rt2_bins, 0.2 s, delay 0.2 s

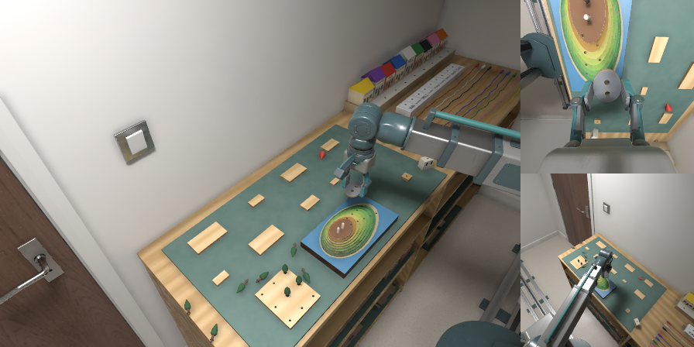R 595 200 985, 0 -1 -100, 100 7 0, 44. Base. Camera 247 843 1696, 56 -48 -68, -69 -72 -7

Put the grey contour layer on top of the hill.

0 121 149 116 128 128 125 164 128 128 128
